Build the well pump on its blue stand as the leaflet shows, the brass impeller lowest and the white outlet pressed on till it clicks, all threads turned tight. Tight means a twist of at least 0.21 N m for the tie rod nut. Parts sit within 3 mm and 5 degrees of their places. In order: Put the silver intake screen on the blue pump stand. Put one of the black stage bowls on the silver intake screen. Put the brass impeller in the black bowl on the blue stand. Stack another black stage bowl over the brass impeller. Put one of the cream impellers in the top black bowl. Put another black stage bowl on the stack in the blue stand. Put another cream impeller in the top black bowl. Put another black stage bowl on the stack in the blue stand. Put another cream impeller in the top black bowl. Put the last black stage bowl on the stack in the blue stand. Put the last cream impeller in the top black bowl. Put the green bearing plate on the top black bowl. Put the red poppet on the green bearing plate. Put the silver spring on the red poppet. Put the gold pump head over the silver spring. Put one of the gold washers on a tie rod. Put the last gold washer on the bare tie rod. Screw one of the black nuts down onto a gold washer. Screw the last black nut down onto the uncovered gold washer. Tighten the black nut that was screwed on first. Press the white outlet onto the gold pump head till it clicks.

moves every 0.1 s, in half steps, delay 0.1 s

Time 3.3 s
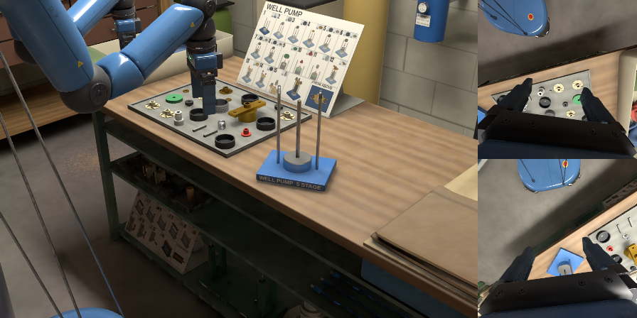C529 R478640570500600500470500595094e426605514 L418647663500600500470500595094e376611599

hold
R500500490
R501498478502502497500
R506504455506508492500
R510512428509514487500
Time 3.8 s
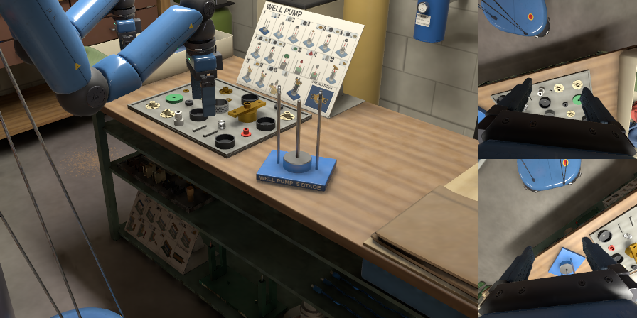C529 R478641565503600502473499596094e424607510 L418647663500600500470500595094e376611599

R510512408509516484500
R511508397506518485500
R511500394504520488500
R507490396501522491500
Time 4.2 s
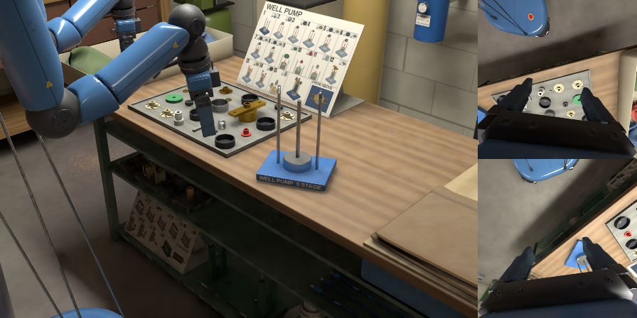C529 R481642546513599506484496599094e415610498 L418647663500600500470500595094e376611599

R504484396498522493500
R502482395496520495500
R501480394496522495500
R499482393496522495500
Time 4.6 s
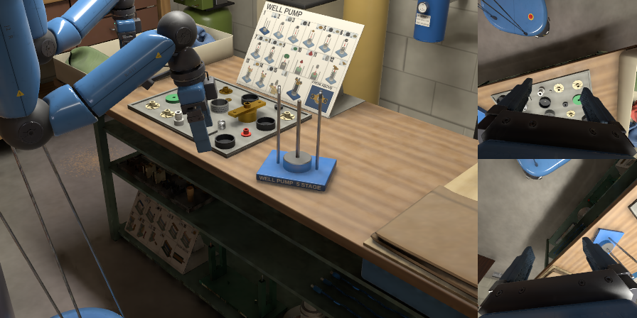C529 R481639524518598504499496600094e405611490 L418647663500600500470500595094e376611599

R500484391496522495500
R500486391496522495500
R505486392495522496500
R506486393495522496500
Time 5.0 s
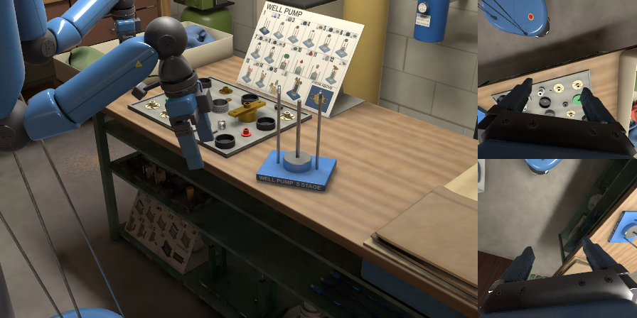C529 R481635500522597499516498599094e397611488 L418647663500600500470500595094e376611599

R509484393495522496500
R507482391494522498500
R505480392494522498500
R502480392495522496500
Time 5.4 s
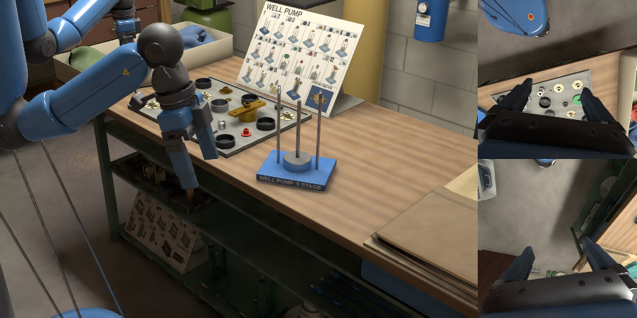C529 R482632477524597492532500595094e397611490 L418647663500600500470500595094e376611599

R495482392495520494500
R485486392493520492500
R477488396494518491500
R475490402495514489500
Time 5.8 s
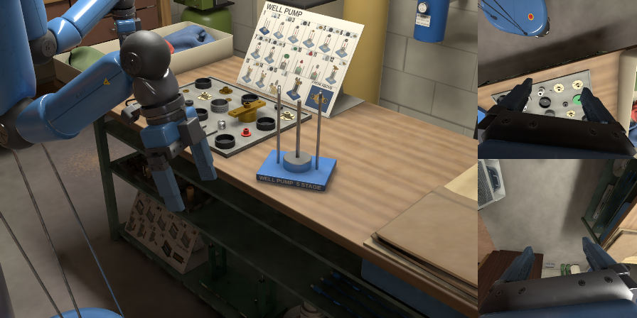C529 R479628451528595485547500588094e401611491 L418647663500600500470500595094e376611599

R478494422496510492500
R487498446496506495500
R496498472
R500498490
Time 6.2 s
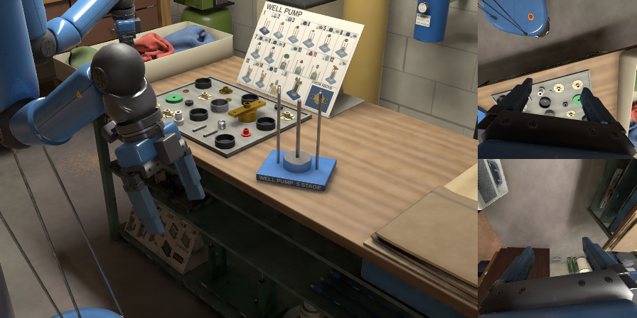C529 R476627439531593482551499586094e401611491 L418647663500600500470500595094e376611599

hold
hold
R500500500
B503496506
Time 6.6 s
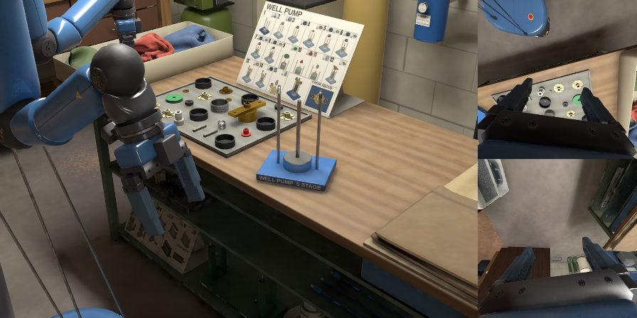C529 R476627438531593481552500586094e402611491 L418647663500600500470500595094e376611599

B511487519
B521477535
B528470546
B530467549
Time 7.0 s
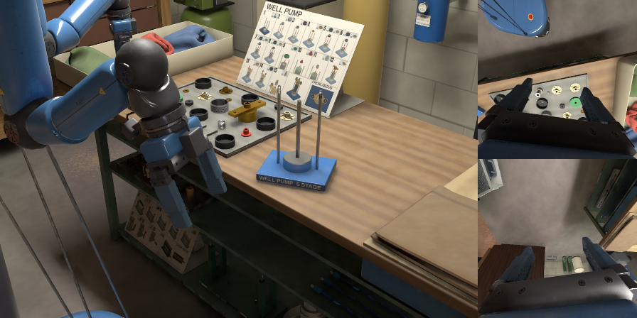C529 R489626442533593484545500589094e410611489 L414647662501600500463500593094e378611596

B526471543
B517481529
B506494512
hold
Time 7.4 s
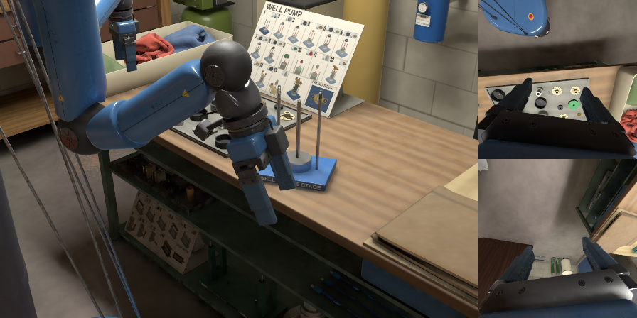C529 R516629448533594488535500594094e430611486 L417646658499600501453499588094e385611588

hold
hold
hold
hold
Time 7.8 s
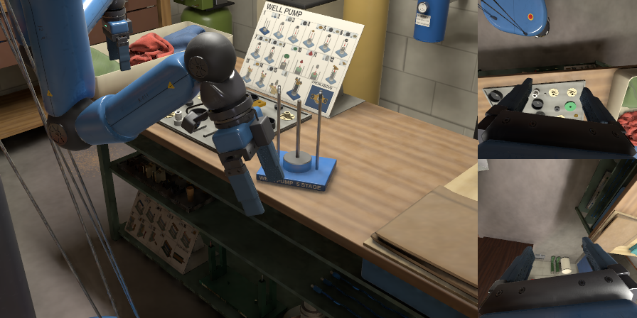C529 R510626450535593487535500594094e429611487 L412647660501600500453500588094e384611589

hold
hold
hold
hold
